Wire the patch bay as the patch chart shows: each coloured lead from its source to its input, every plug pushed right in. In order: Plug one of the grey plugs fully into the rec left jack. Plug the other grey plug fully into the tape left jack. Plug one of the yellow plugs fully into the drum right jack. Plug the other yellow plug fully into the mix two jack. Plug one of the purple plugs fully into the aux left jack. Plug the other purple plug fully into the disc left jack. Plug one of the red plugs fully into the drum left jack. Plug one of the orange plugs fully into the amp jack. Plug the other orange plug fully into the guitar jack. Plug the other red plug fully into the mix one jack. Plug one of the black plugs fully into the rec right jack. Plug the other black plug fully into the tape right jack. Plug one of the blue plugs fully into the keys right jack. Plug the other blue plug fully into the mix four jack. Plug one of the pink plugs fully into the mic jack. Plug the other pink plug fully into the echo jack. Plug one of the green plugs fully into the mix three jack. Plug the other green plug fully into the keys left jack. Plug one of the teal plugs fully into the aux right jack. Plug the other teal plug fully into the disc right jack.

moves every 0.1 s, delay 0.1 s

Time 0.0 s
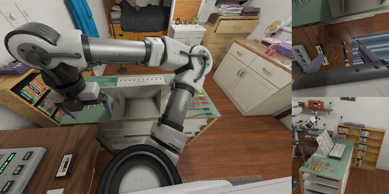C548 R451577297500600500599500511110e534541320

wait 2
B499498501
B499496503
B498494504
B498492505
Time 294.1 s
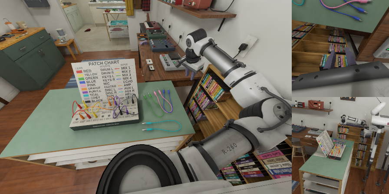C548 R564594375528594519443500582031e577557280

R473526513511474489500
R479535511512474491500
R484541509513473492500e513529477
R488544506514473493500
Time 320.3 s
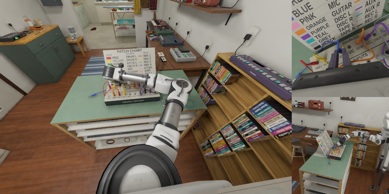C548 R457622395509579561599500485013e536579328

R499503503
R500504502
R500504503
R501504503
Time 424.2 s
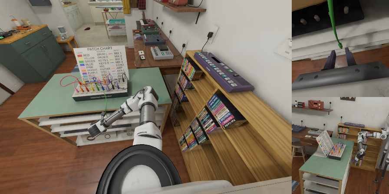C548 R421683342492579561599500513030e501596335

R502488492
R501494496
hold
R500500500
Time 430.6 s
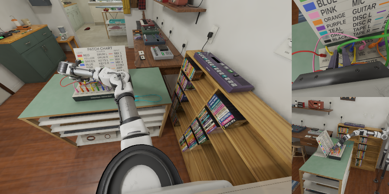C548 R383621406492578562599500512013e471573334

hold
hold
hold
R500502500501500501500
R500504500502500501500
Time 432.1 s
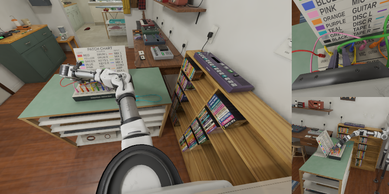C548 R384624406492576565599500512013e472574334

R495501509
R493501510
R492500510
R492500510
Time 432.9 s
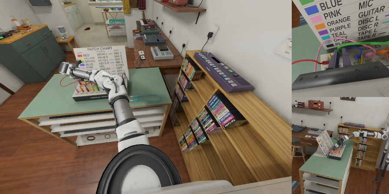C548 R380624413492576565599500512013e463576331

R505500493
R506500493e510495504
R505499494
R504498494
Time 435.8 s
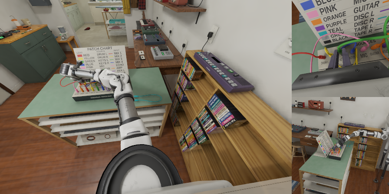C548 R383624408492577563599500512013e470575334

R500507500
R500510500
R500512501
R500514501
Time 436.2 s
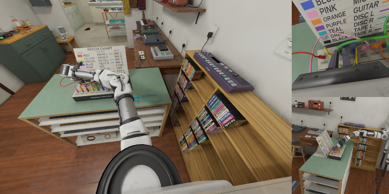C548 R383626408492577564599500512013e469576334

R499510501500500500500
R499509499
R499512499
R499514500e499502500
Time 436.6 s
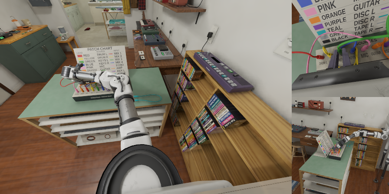C548 R383628408492576564599500512013e469577334

R499512501
R499513501
R499515501
R499518501
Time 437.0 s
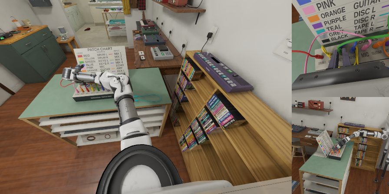C548 R383629408492576565599500512013e469577334

R499518501
R499518501
hold
hold
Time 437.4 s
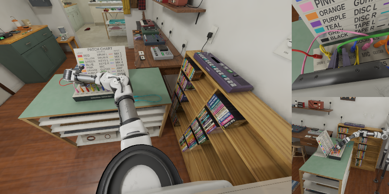C548 R383631408492576565599500512013e469578334

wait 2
R499511501
R499513501
R499515501
R499516501
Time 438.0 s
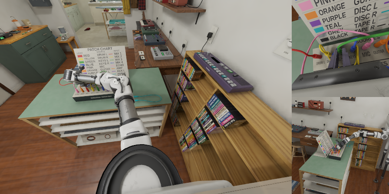C548 R383632408492576565599500512013e469579334

R499518501
R499520501
R499521501
hold
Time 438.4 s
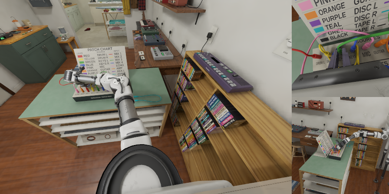C548 R383633408492575566599500512013e469580334

hold
R500515500
R501510500497500499510
R501509500497500499508
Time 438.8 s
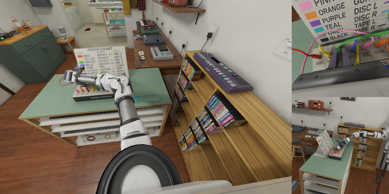C548 R383633408492575566599500512013e469580334

hold
hold
R500504500
hold
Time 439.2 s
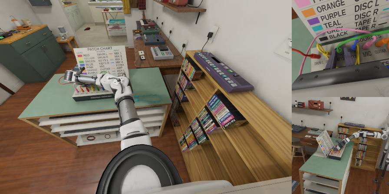C548 R383634407493577564599500512021e469580333

R500500499
R501497497
R501491493
R503479485
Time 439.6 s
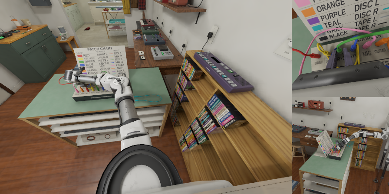C548 R383634407493577563599500512021e470579334

R503467477500500500509e514479503
R505456470e514472503
R507450465498503500500e512471501
R515450463494508499500e510471499
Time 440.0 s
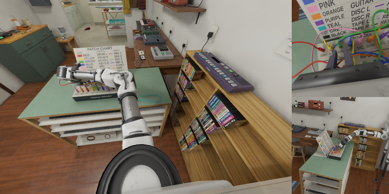C548 R385621398492577564599500512021e475572335

R523455464490513499500e508473498
R536462468486518499500e513479499
R548470473483521500500e523483500
R558479480481522501500e532490502
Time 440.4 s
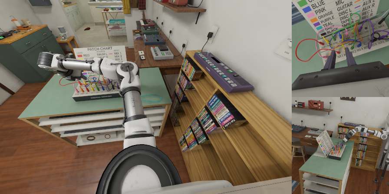C548 R394602383502584554600500495030e480561335

R563487485481523503500e542486500
R565493490481523505500e549486498
R566497493481523506500e554488495
R566503496480523508500e557500494
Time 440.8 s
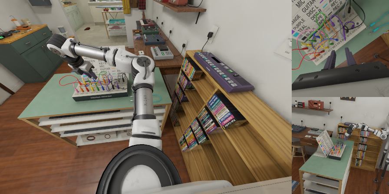C548 R422595376510597524592500460030e503554334

R565508498481523510500e558503491
R563515500481522511500e559511488
R560519502482522513500e558521486
R556525505484522515500e553531486
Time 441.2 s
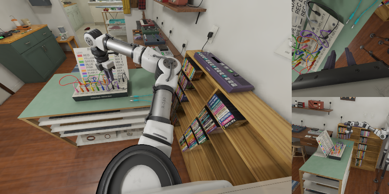C548 R449600375498600496575498434030e528559329

R552530507485521516500e552537481
R548534508486520517500
R544537509488520518500
R540540510489520519500
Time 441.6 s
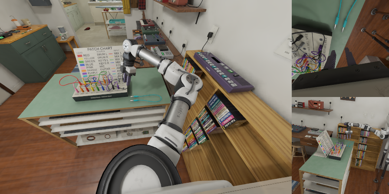C548 R471613377470593480552498414030e547577321

R537541511490520520500
R532541511492519520500
R528539510494517518500
R520530508497513514500
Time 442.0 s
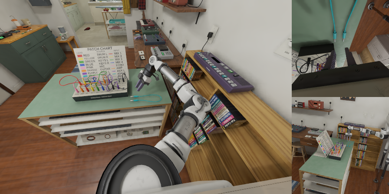C548 R485630382439577481526497403030e557598310

R512520505498509509500
R505510502
R502504501500501501500
hold
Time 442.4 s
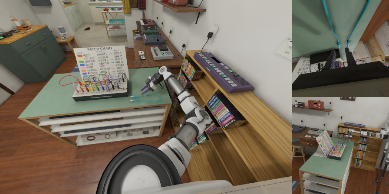C548 R490638383429569486516497401030e558605306

hold
hold
R496502499501502500500
R491505499501504500500
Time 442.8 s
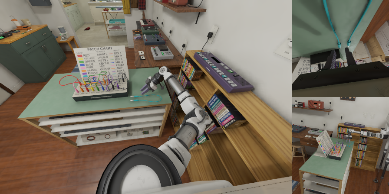C548 R490638384429569487515497401030e558605306

R485509499501506500500
R482513499500507500500
R482517498500507500500
R484517499501505500500
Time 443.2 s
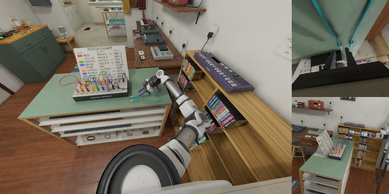C548 R484642383428569494507498400030e559608304

R487514499501503500500
R492511500501501500500
R496507500501500500500
R498504500
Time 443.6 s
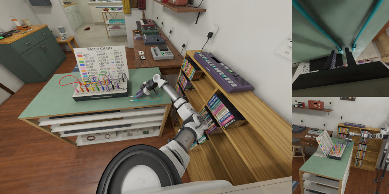C548 R479648383428570497503499400030e558613302

hold
R500501500
R500500500500500500470
hold
hold
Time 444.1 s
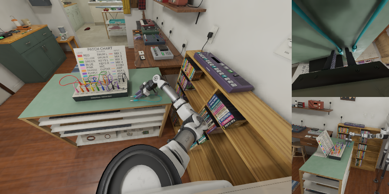C548 R479648383428570498503500400030e557613302

hold
hold
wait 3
R500495500
R500489500500499499500
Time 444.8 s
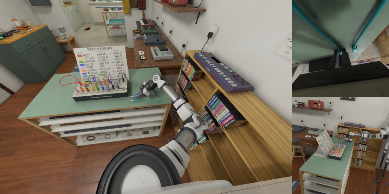C548 R479648383428570498503500400013e558613302

R500479500501495496500e502479510
R500471500501490492500
R502464499502485487500
R502462499503480484500
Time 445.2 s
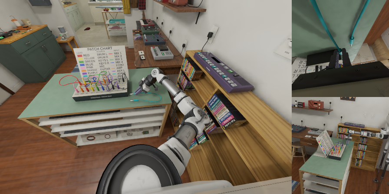C548 R479638383435575492513500401013e558605306

R501461500505478482500
R500462500506477482500e479451527
R500461500508477482500e480451521
R500460500509477483500e481454515
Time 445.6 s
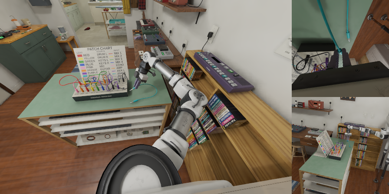C548 R479619383464592481548500412013e549581320

R500460501511477483500
R499461502513478484500
R497461502514478485500e487461503
R495461502515478486500e489452497
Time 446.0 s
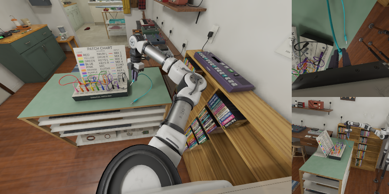C548 R479604383489599489571500429013e543567323

R492461504517478488500e492454493
R489463505518479489500e492464493
R482468507519479490500e492476496
R476477509520479492500e492488500
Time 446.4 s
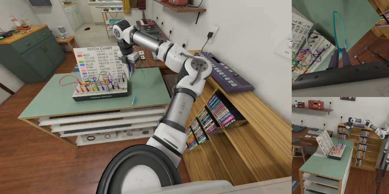C548 R475589385507599514589500455013e539550321

R470490511520479493500
R467503512521479495500
R468516512522480497500
R473525510522480499500
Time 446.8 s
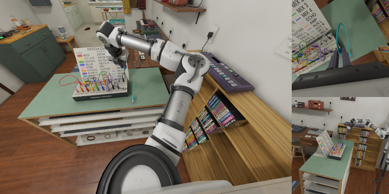C548 R462586390508589545599499485013e536547322

R480536507520482500500e514520499
R485543505518485501500e516523498
R492549502512489501500e513528500
R496550500507494501500e509530502
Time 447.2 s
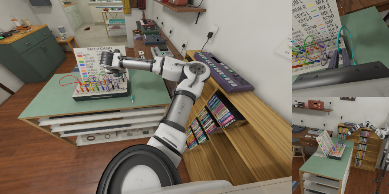C548 R454601393495573568600499509013e541555322

R500544500503497501500e506526502
R500535500501499501500e503520502
R501524500
R500515500
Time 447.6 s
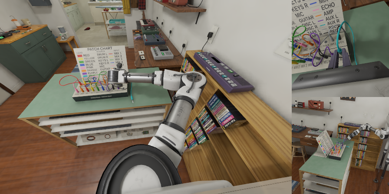C548 R454618393491570571599499513013e543566323

R500507500
hold
hold
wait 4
R500502501498500500500
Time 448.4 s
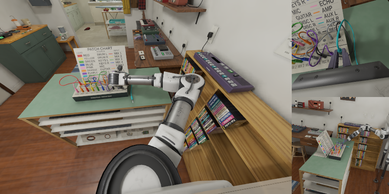C548 R454621393491570571599500513013e543568323

R499504502497500500500
R499505502497500500500
R500504502
R500504503
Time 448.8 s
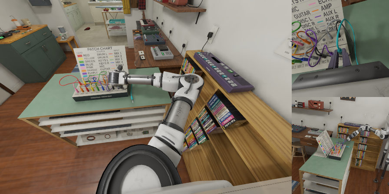C548 R453623393491573568599500513013e543569324

R500504504
R500503503
R500503502
R500504501
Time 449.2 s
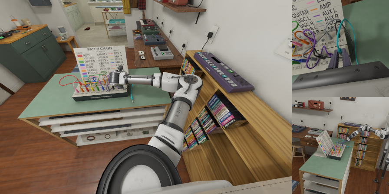C548 R454624395491573568599500513013e542570324

R500505500
R500505499
R500505499
R500506500e500499500
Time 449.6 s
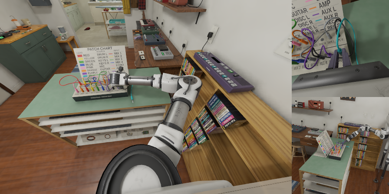C548 R454626395491573568599500513013e542572324

R500506500
R500507500
R500509500
R500509500
